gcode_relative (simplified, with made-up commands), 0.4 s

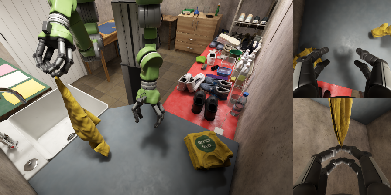R 617 72 1393, 77 25 -59, -30 95 0, 0, tips 18 -9 146, 18 7 145, -18 6 144, -18 -5 144. L 516 338 1133, 34 7 -94, -4 -100 -9, 69, tips 18 43 147, 18 -42 146, -18 -42 146, -18 42 147. Base. Camera 854 484 1621, -66 -29 -69, -35 93 -5

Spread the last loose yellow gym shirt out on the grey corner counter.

T1 G91 G1 X21.5 Y-30.0 Z1.0 A-0.1 B0.2 C-4.0 S0.0
T2 G91 G1 X0.0 Y0.0 Z0.0 A0.0 B0.0 C0.0 S69.4
M100 (base) -17.4 -12.5 3.8
